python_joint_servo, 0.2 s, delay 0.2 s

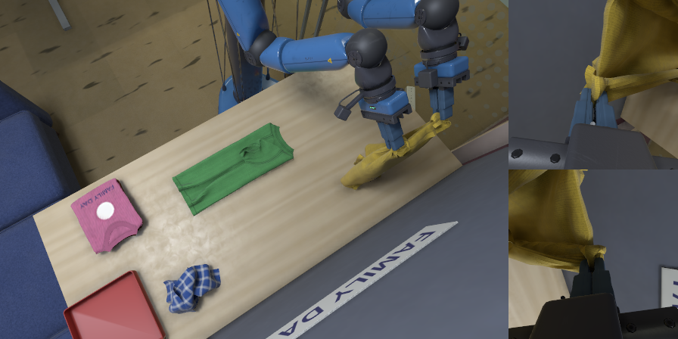R joints -19 25 108 -10 -84 -76, 667 -48 394, 76 9 -64, 64 0 76, 5. L joints -14 23 112 -7 -85 -80, 666 96 394, 76 -7 -64, -64 -1 -77, 7. Torso joints 796. Base. Camera 714 -448 993, -25 15 -96, 51 86 0
right.servo_j([-0.340, 0.431, 1.893, -0.172, -1.465, -1.334])
right.gripper.move(0.005)
left.servo_j([-0.245, 0.401, 1.946, -0.117, -1.478, -1.391])
left.gripper.move(0.007)
torso.move(0.796)
base.move(0.000, 0.000, 0.000)

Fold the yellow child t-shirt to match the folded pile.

right.servo_j([-0.374, 0.316, 1.967, -0.190, -1.460, -1.305])
right.gripper.move(0.000)
left.servo_j([-0.254, 0.278, 2.028, -0.115, -1.473, -1.377])
left.gripper.move(0.006)
